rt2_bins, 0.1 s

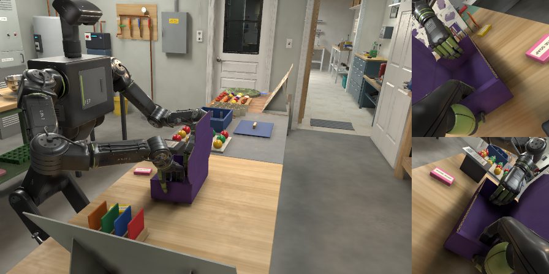R 456 -122 55, -1 0 -100, 3 100 0, 5, tips 16 37 123, 21 56 123, 5 58 123, -12 59 122, -28 60 109. L 457 124 33, 0 1 -100, -4 100 1, 4, tips 16 -49 121, 21 -68 125, 4 -68 124, -12 -69 121, -26 -69 109. Base. Camera 853 -1035 617, -26 90 -34, 96 28 3

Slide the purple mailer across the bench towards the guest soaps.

0 129 128 128 128 128 128 255 128 128 128 128 128 128 128 128 128 128 128 128 128 128 128 129 128 128 128 128 128 255 128 128 128 128 128 128 128 128 128 128 128 128 128 128 128 128 128 128
